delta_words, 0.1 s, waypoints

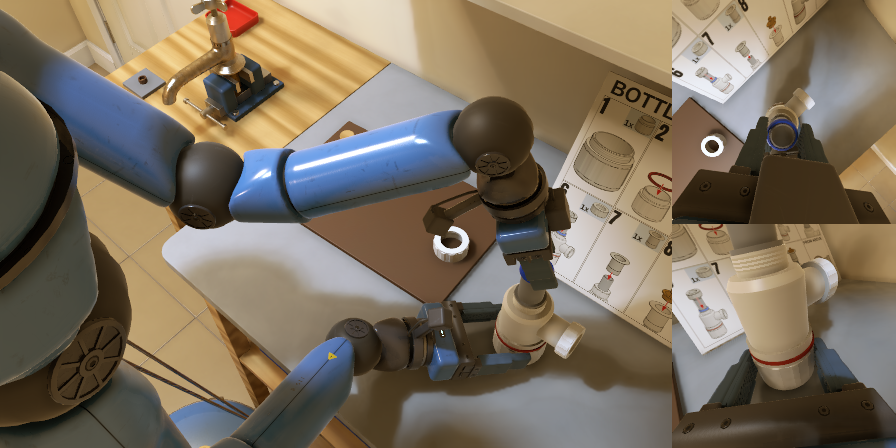R 163 854 448, 96 25 16, 16 0 -99, 67. L 182 682 451, 34 94 -4, -13 1 -99, 39. Camera 884, -7 79 61, 100 9 0

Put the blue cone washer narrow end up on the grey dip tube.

R right 0 ccw 1 close 9 L left 1 down 26 tipaway 0 close 5
